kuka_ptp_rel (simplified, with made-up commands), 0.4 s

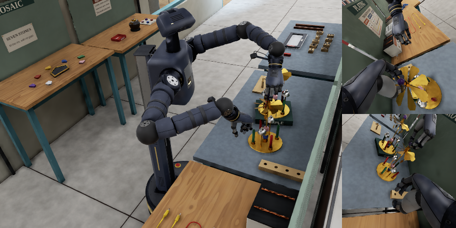R joints 52 89 -43 121 106 -63 -20, 420 -320 224, 0 0 -100, 64 77 0, 23, tips 15 27 125, 23 66 126, 6 65 125, -10 41 65, -22 39 59. L joints 107 9 -97 72 127 -59 -34, 534 -108 283, 0 0 -100, 1 100 0, 13, tips 15 -32 124, 25 -60 126, 6 -61 125, -10 -43 56, -22 -42 51. Torso joints 724. Base. Camera 503 -1385 1103, -28 76 -58, 96 27 -11

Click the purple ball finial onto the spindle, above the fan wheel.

R: PTP_REL {A1 0.01, A2 -0.11, A3 0.00, A4 -0.09, A5 -0.06, A6 -0.07, A7 0.01}
R: GRIP(23.5)
L: PTP_REL {A1 -0.52, A2 0.12, A3 -0.15, A4 0.33, A5 -0.40, A6 0.46, A7 -0.01}
L: GRIP(0.4)
L: SET_index({index_x -0.3, index_y 0.9, index_z -0.8})
L: SET_middle({middle_x 0.2, middle_y 1.0, middle_z -0.1})
